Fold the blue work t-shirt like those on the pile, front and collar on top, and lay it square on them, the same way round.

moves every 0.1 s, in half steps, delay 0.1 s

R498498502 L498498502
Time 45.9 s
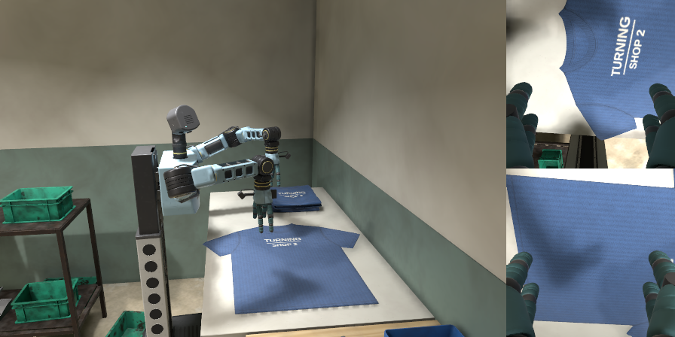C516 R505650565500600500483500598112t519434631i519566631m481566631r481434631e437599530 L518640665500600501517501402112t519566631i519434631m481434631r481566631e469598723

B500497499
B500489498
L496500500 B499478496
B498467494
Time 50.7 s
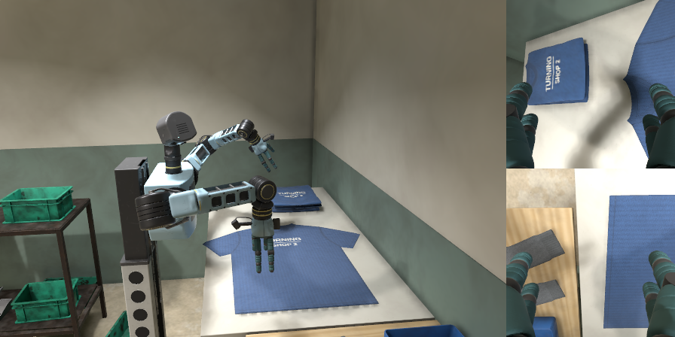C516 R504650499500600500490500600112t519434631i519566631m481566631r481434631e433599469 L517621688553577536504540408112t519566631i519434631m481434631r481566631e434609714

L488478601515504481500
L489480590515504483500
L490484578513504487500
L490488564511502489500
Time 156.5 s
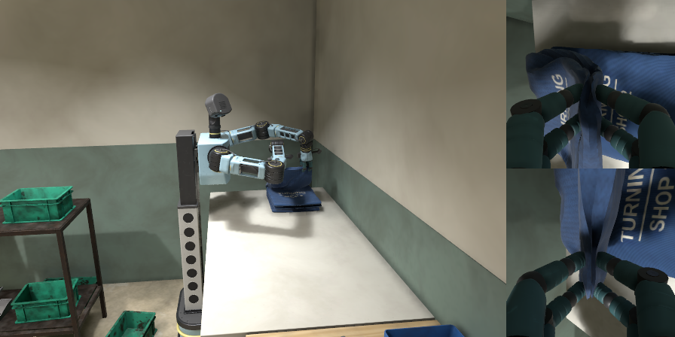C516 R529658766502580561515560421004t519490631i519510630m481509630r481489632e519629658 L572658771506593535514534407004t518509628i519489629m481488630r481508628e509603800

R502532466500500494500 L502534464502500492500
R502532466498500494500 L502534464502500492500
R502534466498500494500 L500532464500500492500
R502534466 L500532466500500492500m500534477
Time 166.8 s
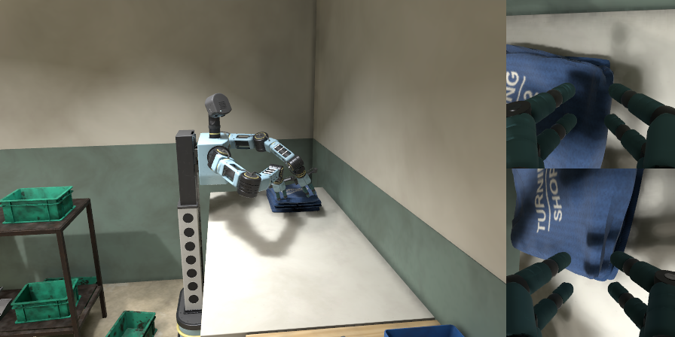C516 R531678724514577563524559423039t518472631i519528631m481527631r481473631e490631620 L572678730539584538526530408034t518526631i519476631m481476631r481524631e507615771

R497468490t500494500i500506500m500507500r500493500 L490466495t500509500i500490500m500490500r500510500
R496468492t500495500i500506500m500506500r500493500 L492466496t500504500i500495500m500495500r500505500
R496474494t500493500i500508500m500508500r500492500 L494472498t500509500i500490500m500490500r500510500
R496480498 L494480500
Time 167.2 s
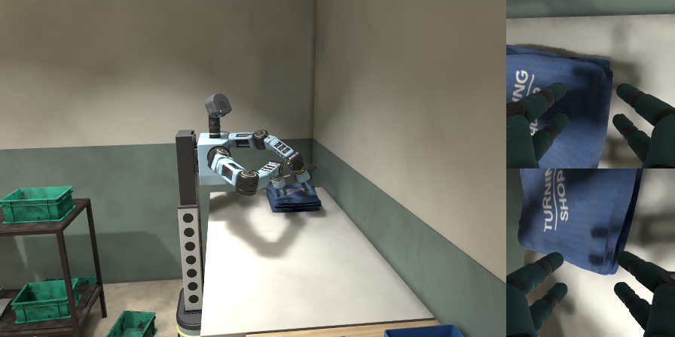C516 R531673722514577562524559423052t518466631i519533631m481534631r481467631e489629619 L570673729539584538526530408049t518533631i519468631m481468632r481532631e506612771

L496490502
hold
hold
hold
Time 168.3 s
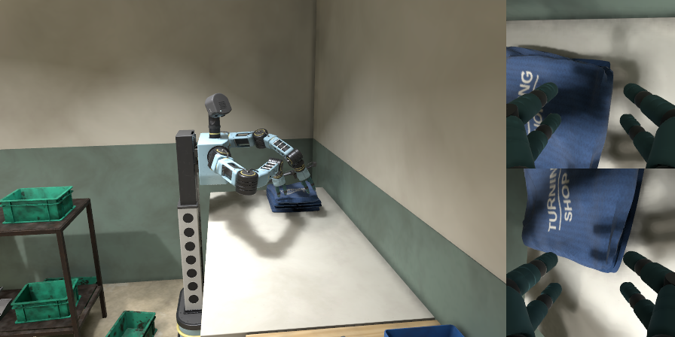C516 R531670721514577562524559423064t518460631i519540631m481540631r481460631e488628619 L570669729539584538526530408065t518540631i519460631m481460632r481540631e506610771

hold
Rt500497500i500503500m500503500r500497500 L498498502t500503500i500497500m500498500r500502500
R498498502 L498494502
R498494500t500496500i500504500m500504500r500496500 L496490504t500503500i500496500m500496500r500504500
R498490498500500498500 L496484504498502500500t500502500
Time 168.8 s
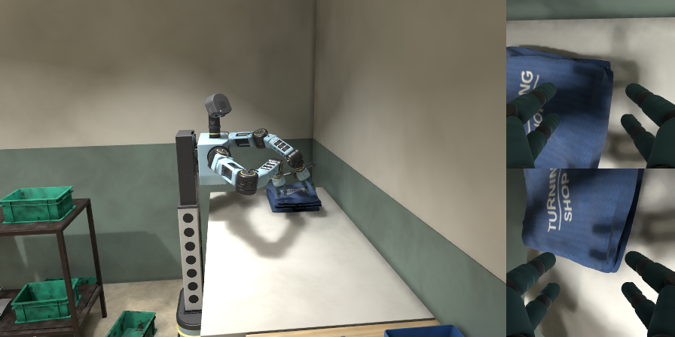C516 R531670721514577563524559423069t518457631i519542631m481542631r481458631e488628619 L570669729539584538526530408069t518543631i519458631m481458632r481542631e506610771

R498488496t500497500i500503500m500503500r500496500 L494478506498502498500t500503500i500497500m500496500r500504500e500478508
R498484494500500496500 L494470506496502498500
R498480492t500497500i500503500m500503500r500497500 L491462510496502496500t500503500i500497500m500497500r500503500
R501476488498500496500m500503500 L489454513496504498500
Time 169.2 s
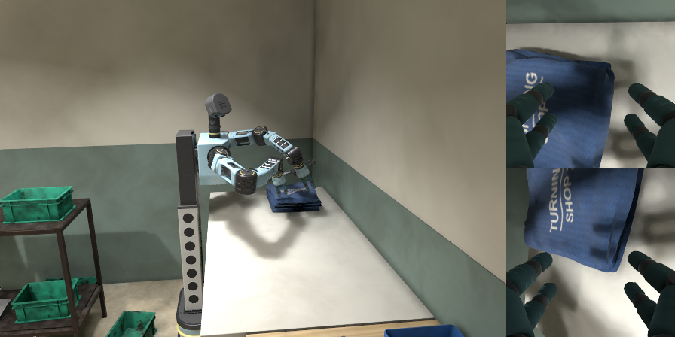C516 R531668720515576563525558423075t518454631i519545631m481545631r481454631e488627618 L569665730540584537525529407075t518546631i519455631m481455632r481546631e506607773

R501472486498500496500t500497500i500504500m500504500r500497500 L487448515496504496500t500503500i500497500m500497500r500503500
R501470484500500494500i500503500 L485442521494504496500
R503468482500500494500t500497500i500504500m500503500r500496500 L483440525494504496500t500503500i500496500m500496500r500504500
R503466482500500494500 L480440529494504496500
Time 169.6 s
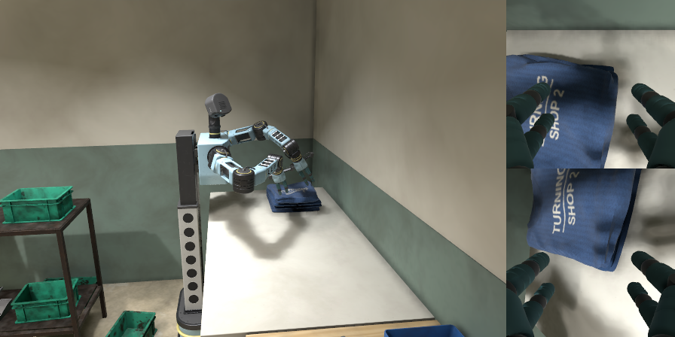C516 R531663717517576562526558423081t518451631i519548631m481549631r481452631e485625617 L568656732544584533523525406081t518549631i519452632m481452632r481548631e507600779

R505466482t500497500i500503500m500503500r500496500 L480442531494506496500t500503500i500496500m500496500r500503500
R505466482500500496500 L480444535494504496500
R507466482500500494500t500497500i500503500m500504500r500497500 L478446537494504496500t500503500i500497500m500497500r500503500
R507466480498500494500 L476448539494504496500
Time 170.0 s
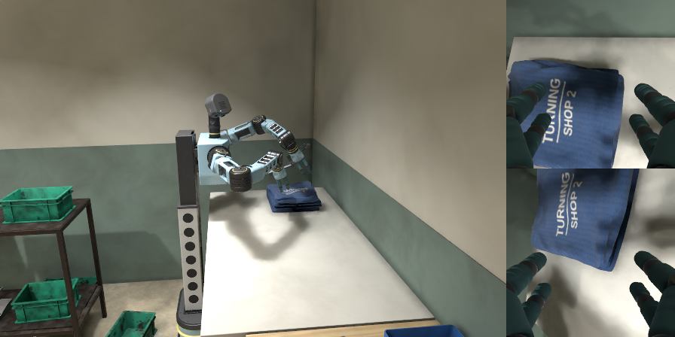C516 R532658714519576563528557423086t518449631i519551631m481551631r481448631e482623615 L565647736547583529521522405087t518551631i519449632m481448632r481551632e506593789

R507468480498500494500t500497500i500504500m500504500r500497500 L474450541494506496500t500503500i500497500m500497500r500504500
R507468480 L473452545494506496500m500498499
R509468482500500494500t500497500i500503500m500503500r500497500 L473454547494504496500t500503499i500497499m500497499r500504499
R509468482500500494500i500502500 L475456549494504494500
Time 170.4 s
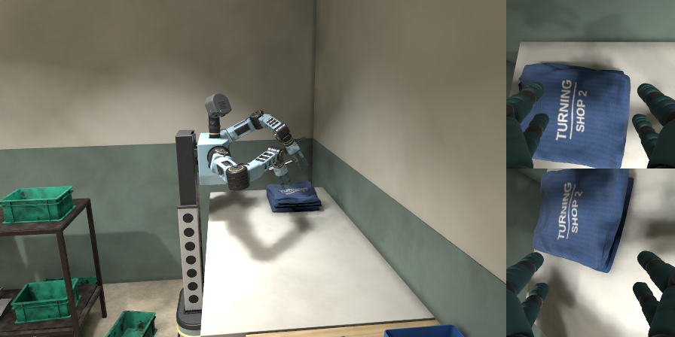C516 R534652710522575562530556422093t518445631i519555631m481555631r481446631e479621614 L561638744551583524518517403093t518555631i519446632m481446631r481555632e503588800

R509468480500500494500t500497500i500503500m500503500r500496500 L473458549494504496500t500503500i500496500m500496500r500503500
R509468480500500494500r500497500 L473460549494504496500i500497500m500497500r500502500
R511470481t500497500i500503500m500503500r500497500 L471460550494504496500t500503500i500497500m500497500r500503500
R513470481498500494500r500498500 L471462552494504496500t500502500i500498500m500498500
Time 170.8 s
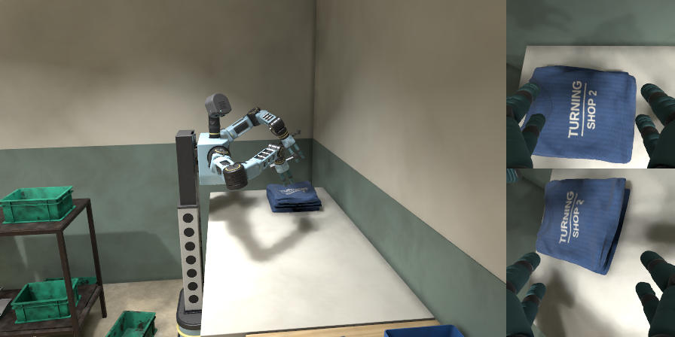C516 R536646706525574562532555423100t518442631i519558631m481558631r481442631e477620613 L556630752554582519516512402100t518558631i519442631m481442631r481558631e499584812

R513470481t500497500i500503500m500503500r500497500 L471464552494504496500t500503500i500497500m500497500r500503500
R511470483498500494500 L471468550496504496500
R511472483t501497500i500503500m500503500r500497500 L473470549496504496500t500503500i500497500m500497500r500503500
R509476484500500496500 L475474545496504496500
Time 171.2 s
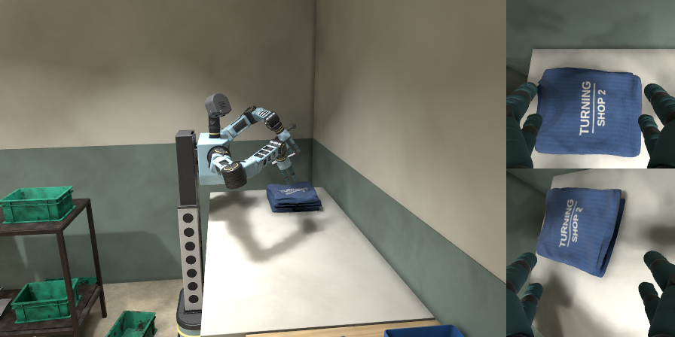C516 R539641702527574562533553422106t518439631i519561631m481561631r481439631e476619612 L552624761557581515513509401106t518561631i519439631m481439631r481561631e494583823

R509480486500500496500t500497500i500503500m500503500r500497500 L478478539496504498500t500503500i500497500m500497500r500503500
R507484490500500496500 L482484533496502498500
R506486492t500497500i500503500m500503500r500497500 L485488525498502498500t500503500i500497500m500497500r500503500
R504490494 L489490519
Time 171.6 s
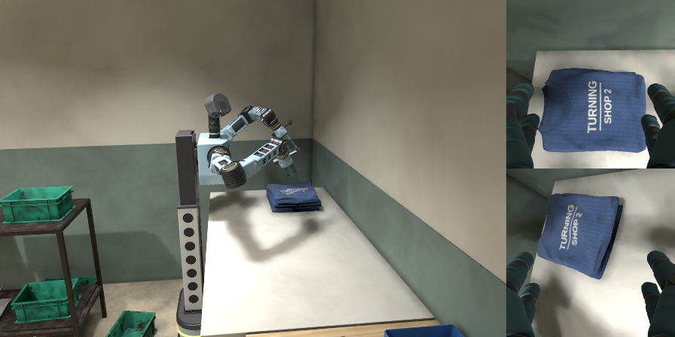C516 R541638700528573562534553422112t518435631i519564631m481564631r481435631e475618612 L549621767559580511511506401112t518565631i519435631m481435631r481564631e489583831

R502492496500500498500t500499500 L491492512t500501500
L496494508
hold
hold
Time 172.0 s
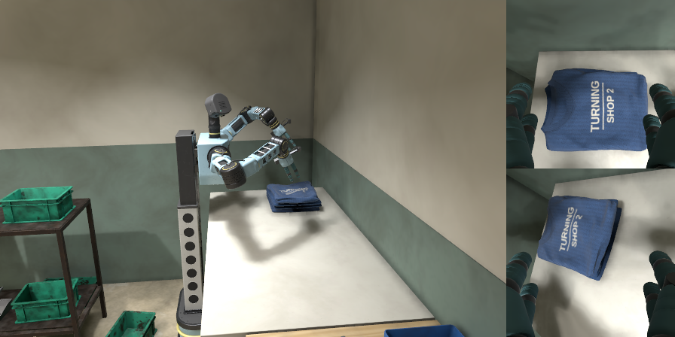C516 R542637699529573562535553422112t519434631i519566631m481566631r481434631e475618612 L548619769559580511511506401112t518566631i519434631m481434631r481566631e487584834

hold
hold
hold
hold
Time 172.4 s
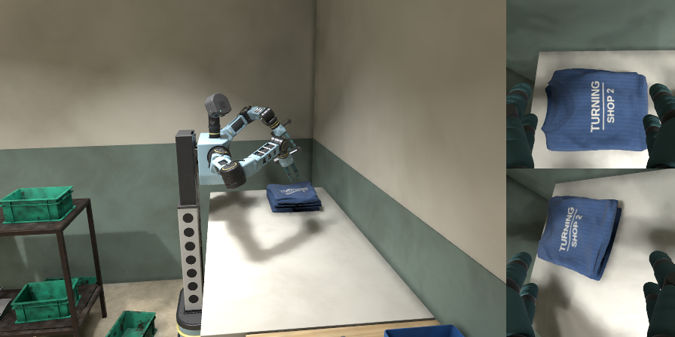C516 R542637699529573562535553422112t519434631i519566631m481566631r481434631e475618612 L548619769559580511511506401112t518566631i519434631m481434631r481566631e487584834

hold
hold
hold
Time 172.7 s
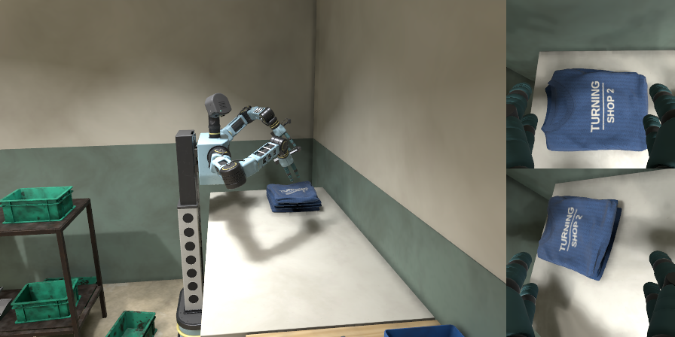C516 R542637699529573562535553422112t519434631i519566631m481566631r481434631e475618612 L548619769559580511511506401112t518566631i519434631m481434631r481566631e487584834

hold
hold
hold
hold
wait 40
done
